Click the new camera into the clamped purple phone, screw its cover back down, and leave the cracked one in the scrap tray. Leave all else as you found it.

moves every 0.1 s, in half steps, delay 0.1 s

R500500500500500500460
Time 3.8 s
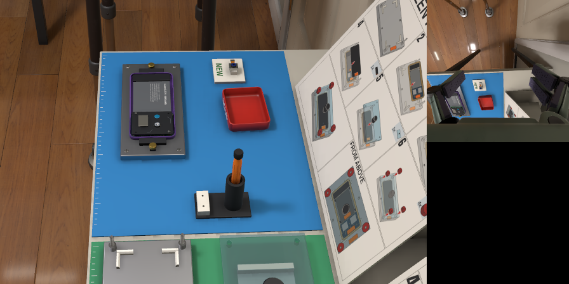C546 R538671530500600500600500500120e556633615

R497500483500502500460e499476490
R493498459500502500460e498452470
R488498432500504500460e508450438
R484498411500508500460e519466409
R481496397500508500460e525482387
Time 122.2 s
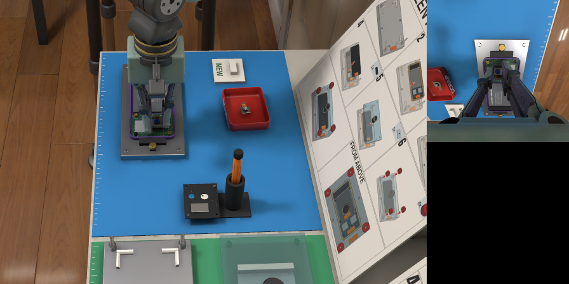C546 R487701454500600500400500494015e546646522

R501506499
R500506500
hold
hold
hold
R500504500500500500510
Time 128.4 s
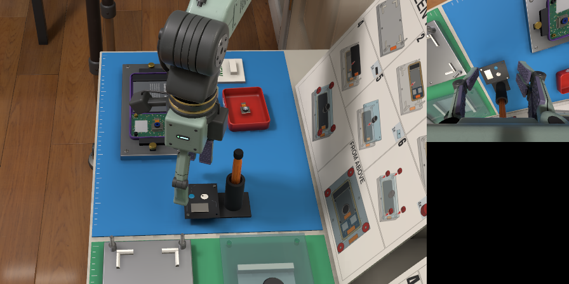C546 R502696417500600501511499599075e524634504

R508516491500476500500
hold
hold
hold
hold
hold
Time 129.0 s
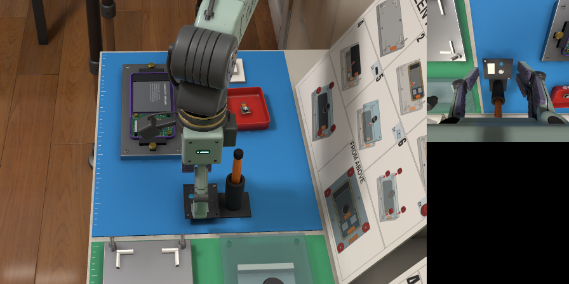C546 R503698416500600500495500600075e523635504

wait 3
R499514501
R499526501500502500500
R500530500
R501522499
R500512500
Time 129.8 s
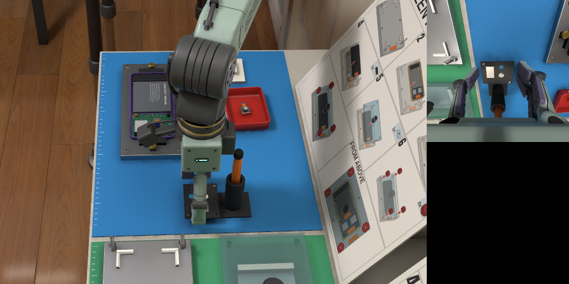C546 R503703416500600500496500600075e524638504

hold
hold
hold
R500500500500500500487
hold
hold
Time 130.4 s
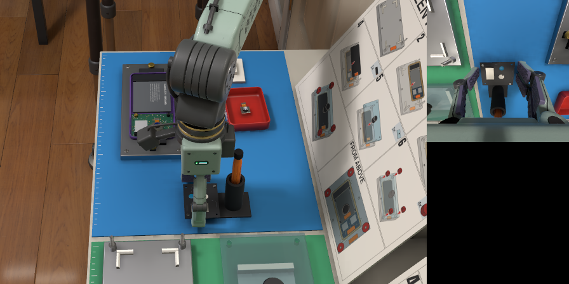C546 R503703416500600500496500600068e524638504

hold
hold
hold
R500500500500500500495
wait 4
R500484500
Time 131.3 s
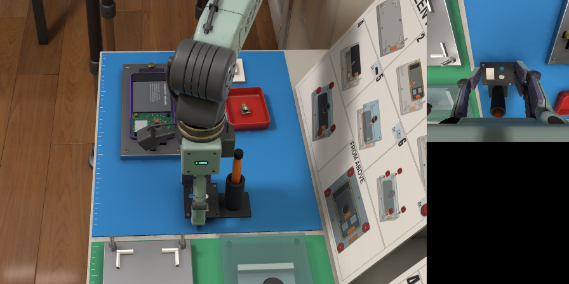C546 R503703416500600500496500600065e524638504

R496468504500502500500
R482466519500512500500
R468476536500526500500e521470524
R457486550500536500500
R454490558500546500500
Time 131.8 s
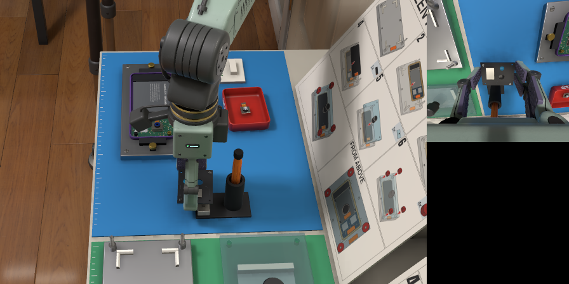C546 R499697421500600500508500600065e528632508

R461496560501556501500
R476498555501562501500e530492527
R483500554501568501500e530494527
R485500555501568501500e530494529
R483500557503568500500
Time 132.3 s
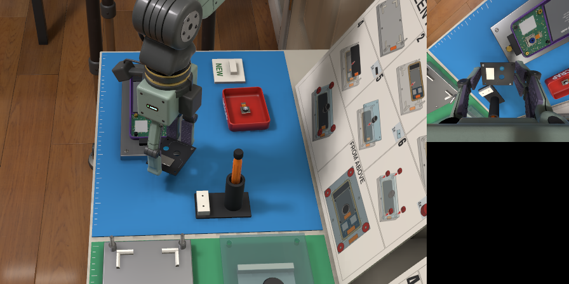C546 R491696436500600499558501582065e536630515

R483500557501570499500
R483500554500568500500
R483500554501566501500e523504522
R486500551501564501500e520500522
R486502548501558499500
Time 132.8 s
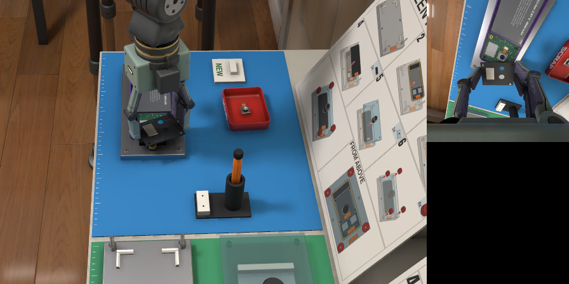C546 R486696450500600500594500534065e543630522

R490510535501544499500
R493518521503528500500
R497522509501512501500
R499520504
hold
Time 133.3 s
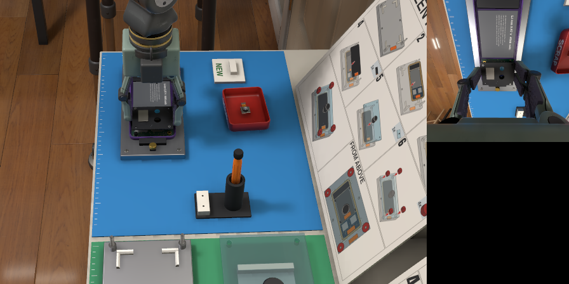C546 R485700457500600500600500505065e545633524

hold
hold
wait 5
R500500497
R500500494
R500502497
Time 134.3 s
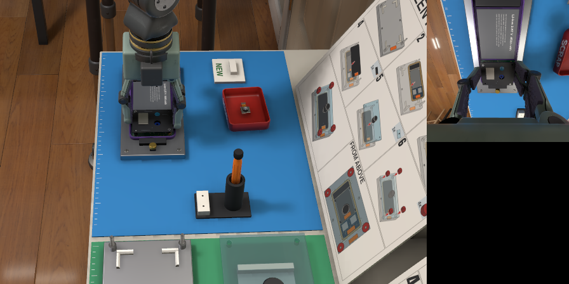C546 R485701456500600500600500506065e545633523

R500502503
hold
hold
hold
hold
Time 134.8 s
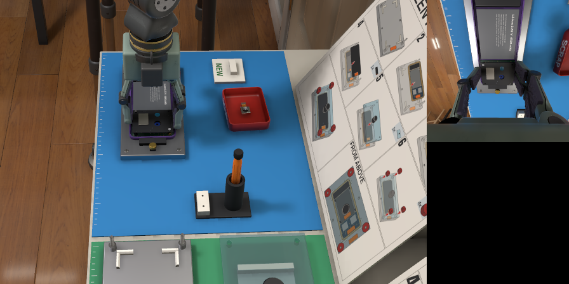C546 R485701457500600500600500506065e545634524

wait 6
R500502500
hold
R500502500
R500502500
R500504500
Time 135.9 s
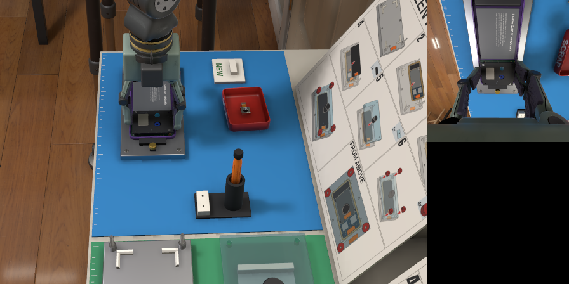C546 R485701457500600500600500506065e545634524

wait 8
R499502501
hold
hold
hold
hold
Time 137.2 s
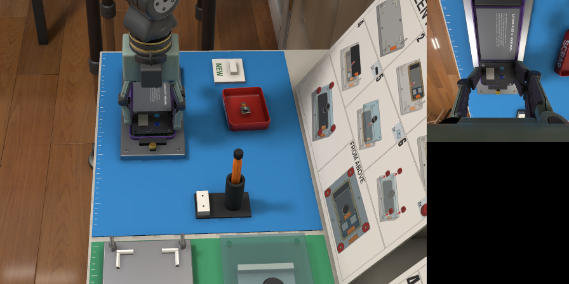C546 R485702457500600500600500506065e545634524

hold
hold
hold
R500502500500500500510
R500502500500500500508
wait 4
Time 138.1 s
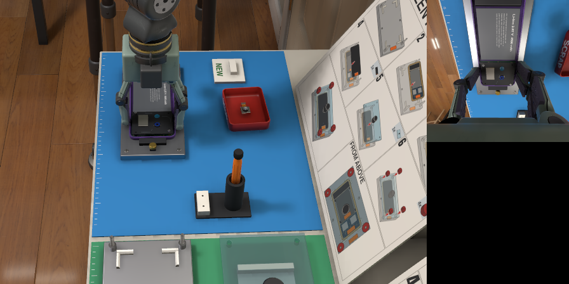C546 R485702457500600500600500506074e545634524

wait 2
R500476500e497482503
R503452497500500500460
R514438483500506500460
R527440467500512500460
R542442446500516500461
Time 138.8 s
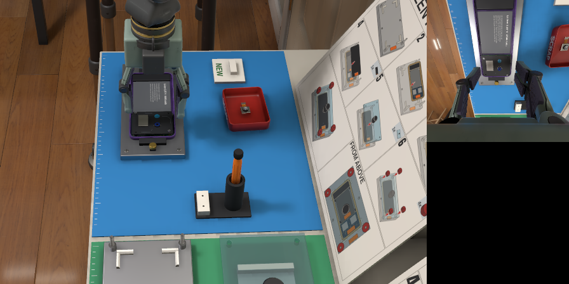C546 R487691453500600500600500502061e544630524

R553442435500520500500e480484483
R559442429500522500500
R560442427499524499500
R559446426499524499500
R560454425500522497500
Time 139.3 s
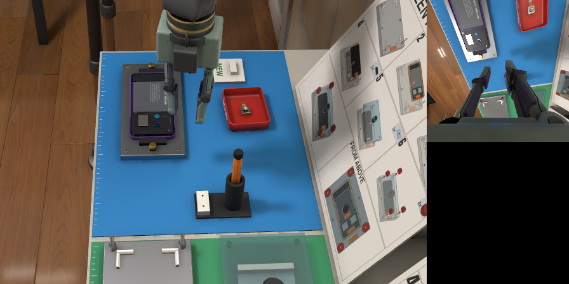C546 R502676436499600500598501482030e537627518

R563470422500520497500e449498455
R563486422499518499500e442502451
R556496432499514499500
R539500452499510499500
R522500472
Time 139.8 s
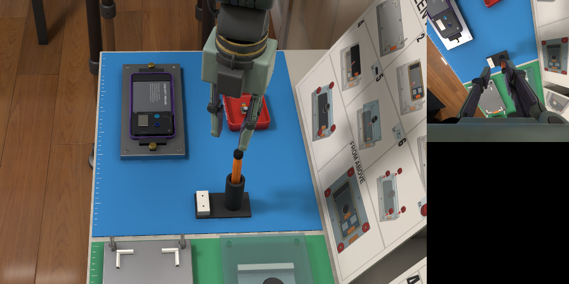C546 R516671418499600501595501468030e523629506

hold
hold
hold
hold
hold
hold
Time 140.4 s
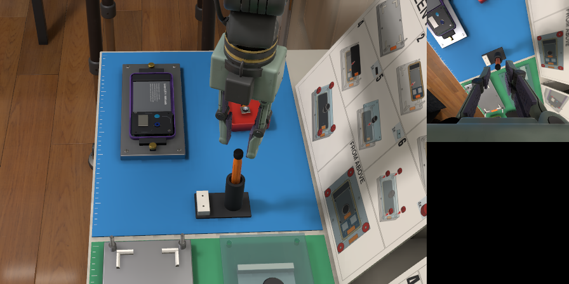C546 R517671417500600500595500467030e522629505

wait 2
R500524500
R500546500
R501562499
R501562499
R500558500e516522504
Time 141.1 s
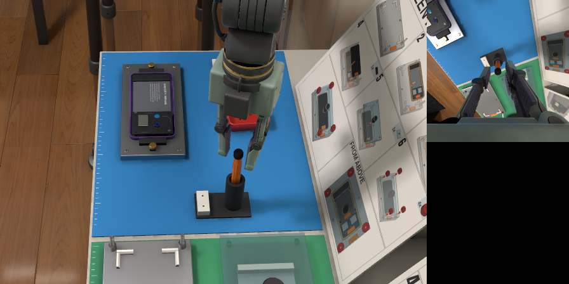C546 R517681417500600500595500468030e525635505

R499548501
R500526500
R500510500
hold
R500500500500502500470
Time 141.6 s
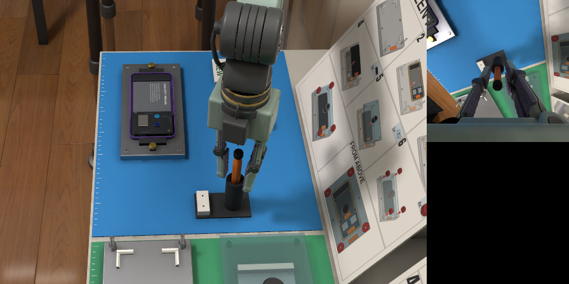C546 R517689417500600500595500468030e527637506

hold
R500500500500500500500
hold
hold
hold
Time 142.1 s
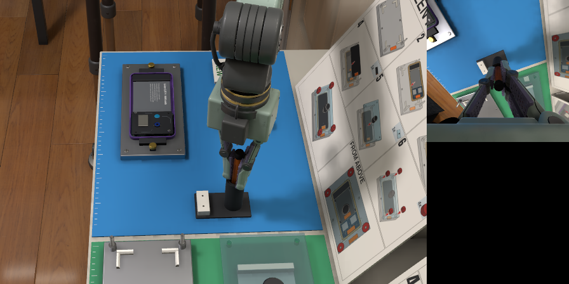C546 R517689417500600500594500467010e527637506

hold
hold
hold
hold
R500470500
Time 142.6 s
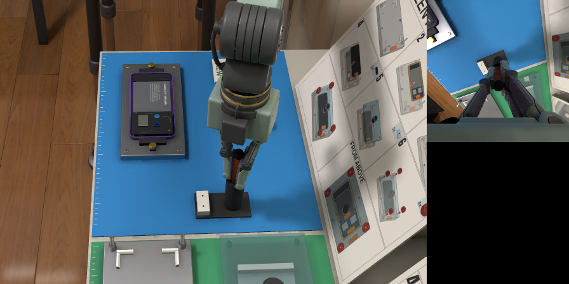C546 R517689417500600500594500467009e527637506

R500440500
R500416500
R496416504500494500500
R486436517500464500500e497460511
R476466530500430500500e520470522
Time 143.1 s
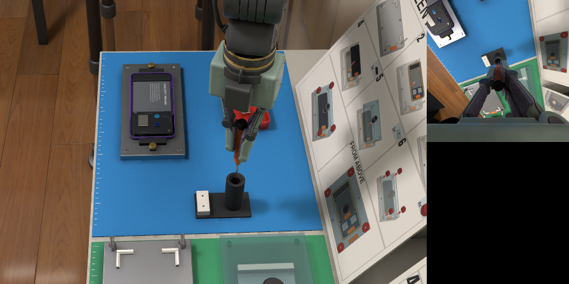C546 R516671418500600500597500476009e524629506

R471492541500404500500e537478534
R466504546500394500500e538482535
R464510548501392501500e534482534
R462512550501388501500e529482531
R464512548501388501500e524480532
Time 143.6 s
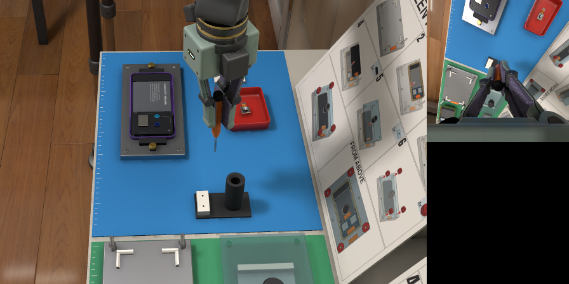C546 R507672430501600500578500563009e533623515

R464512548500388500500e521478532
R465512547499390501500e523494525
R464512548499390501500e523496525
R464516548501396501500e523510520
R462520550501408501500e521512515
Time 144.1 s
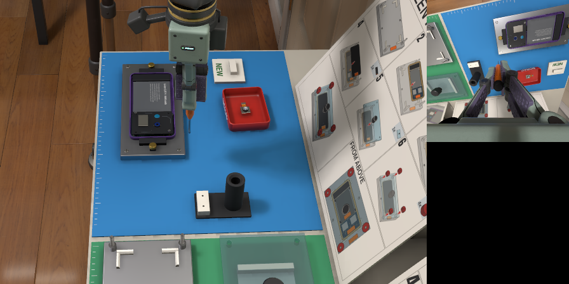C546 R498675442501600500492500600009e539621522

R465530544501444501500
R472532537499478501500
R482522521
R494508509
R500500500501500501500
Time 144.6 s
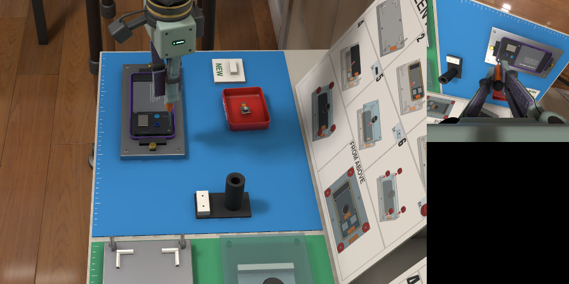C546 R492681450500600499467501594009e542623525

R500500500
hold
hold
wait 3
R500504500
R500508500
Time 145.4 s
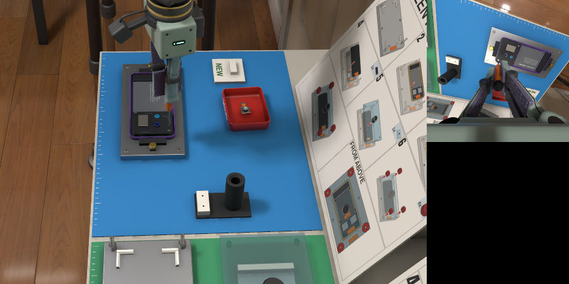C546 R492681450500600500467500594009e542623525

R500512500
R500512500
R500512500
R500510500
hold
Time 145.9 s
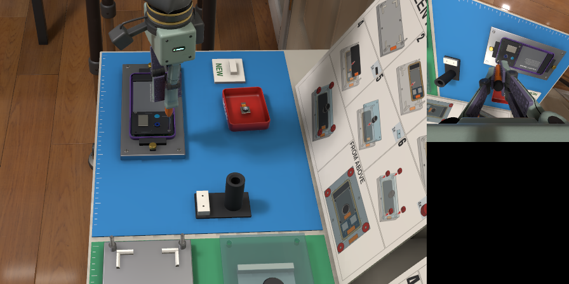C546 R492684450500600500467500594009e543625525

hold
R500502500
R503498500
hold
R506496500
R501498501
R497500500
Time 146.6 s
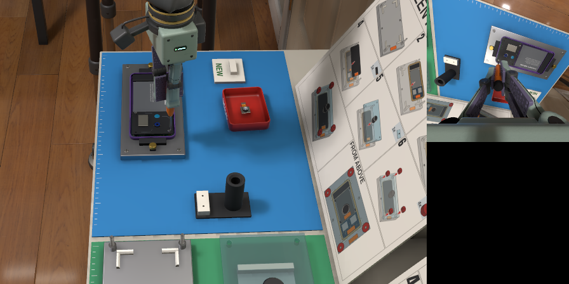C546 R492683450500600500467500594009e543625525

R494504500
R497508500
hold
hold
hold
hold
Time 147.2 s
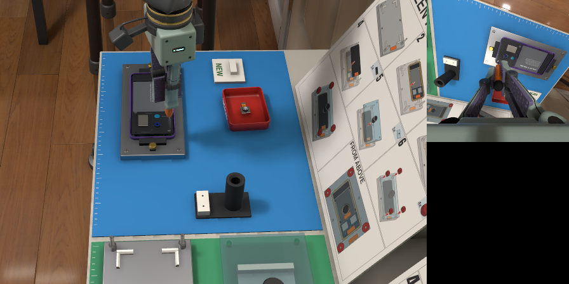C546 R492684450500600500467500594009e543625525

R500504500500522500500
R500504500500548500500e500506497
R499504499500576500500
R499504499501596499500
R499504499501608499500e504526493
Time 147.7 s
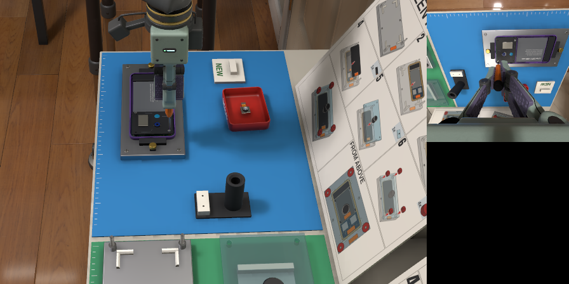C546 R492684450501600500515500599009e543628524

R500504500501610501500
R500504500501612501500e506524497
R499504501500610500500
R499504501500610500500e503518497
R499504501500610500500
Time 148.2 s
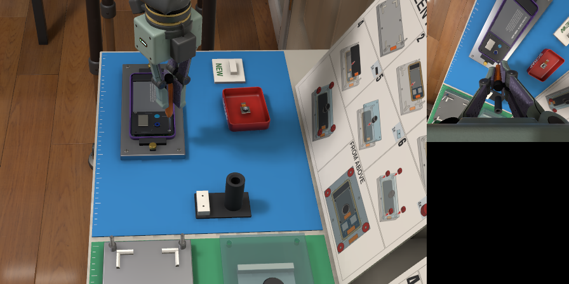C546 R491684450501600500590500544009e544633523

R500504500501612501500e503520497
R500504500501612501500
R500504500501610501500e503518497
R499504501500610500500
R499504501500610500500e503514500
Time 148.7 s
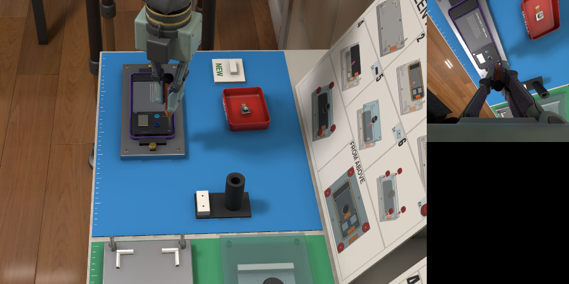C546 R491684450500600500587500450009e545638522

R501504501500610500500
R501504501501610501500
R501504501501612501500e503514500
R500504500501612501500e501502501
R500504500500612500500e500486503
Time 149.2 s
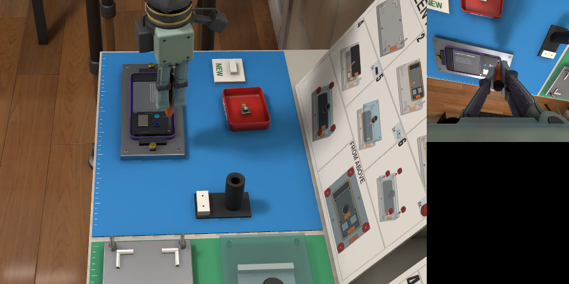C546 R492684450500600500506500400009e545640521

R500504500500610500500e501490504
R500504500500608500500
R500504500501608501500e500512497
R500504500501610501500
R500504500501610501500e500512497
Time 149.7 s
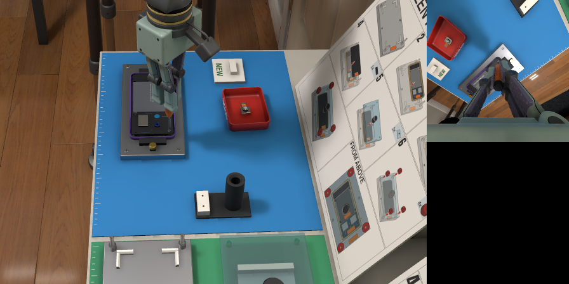C546 R492684450500600500421500438009e545641521

R500504500500606500500e500488503
R500504500500578500500e501478507
R500502500500548500500
R500498500503520500500
R500496500503502500500
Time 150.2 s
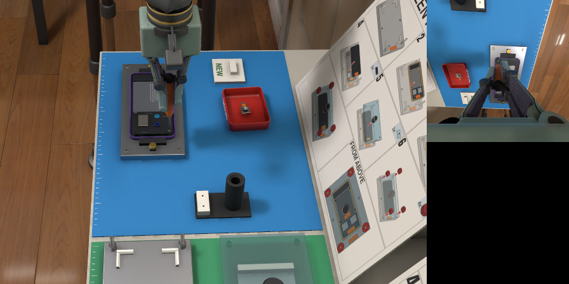C546 R492684450500600500400500492009e545639522

R499494499500478500500
R499496499500454500500e499488501
R500498497500424500500
R499500499500400500500e500482506
R499500499499388501500
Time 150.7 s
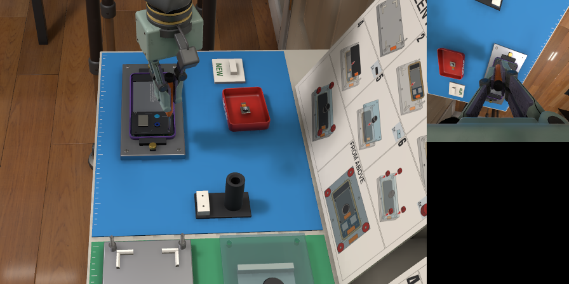C546 R492683450500600500417500445009e544636522

R500500500500390500500e500484506
R500500500500388500500e497482503
R500500500500388500500e497476506
R500498500500386500500
R501500501500386500500
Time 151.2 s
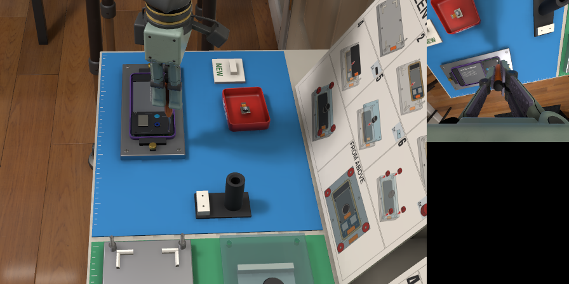C546 R492683450500600500501500400009e544631523

R500500500500386500500
R500500500499388501500
R500500500499386501500e497480506
R500500500500388500500
R500498500500386500500e493472504
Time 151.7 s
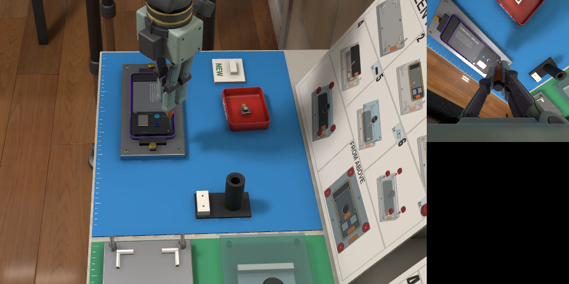C546 R492683450500600500586500448009e543627524

R500500500500388500500
R501500501500388500500
R500500500500388500500e500502500
R500500500500388500500
R500500500500386500500
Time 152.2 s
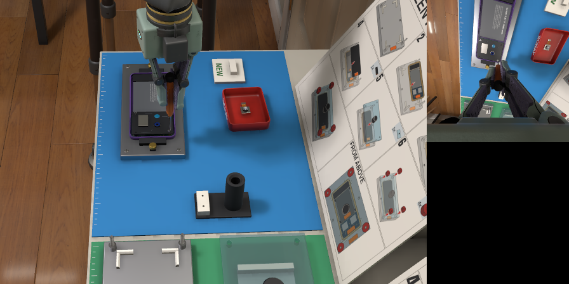C546 R492683450500600500589500545009e542624524

R500498500500386500500e499494501
R500500500499388501500e504512499
R500502500499386501500
R500500500500392500500
R500498500500420500500
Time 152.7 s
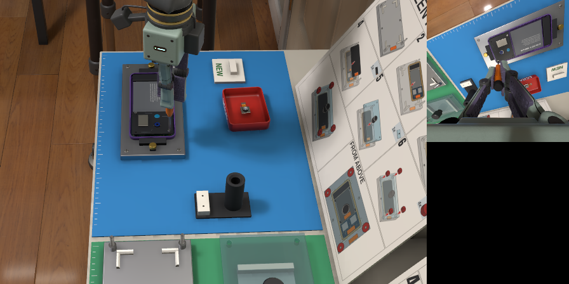C546 R492683450500600500511500599009e542624525

R500500500500452500500e501500501
R500506500500480500500e506516497
R500508500e506524494
hold
R500504500500500500500
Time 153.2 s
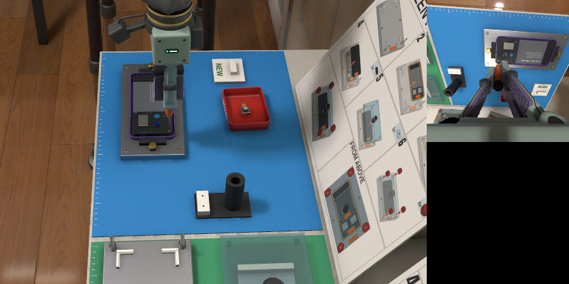C546 R492684450500600500489500599009e543626524

hold
hold
R500504500500522500500
R500504500500548500500
R500504500500578500500
R499504499500600500500e503520494
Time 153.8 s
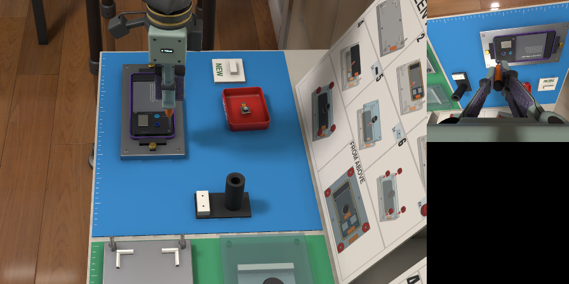C546 R492684450500600500519500598009e544629524

R499504499500612500500
R497504500500616500500e503520494
R499504501500616500500
R499504501500614500500e503518497
R500504500501614501500
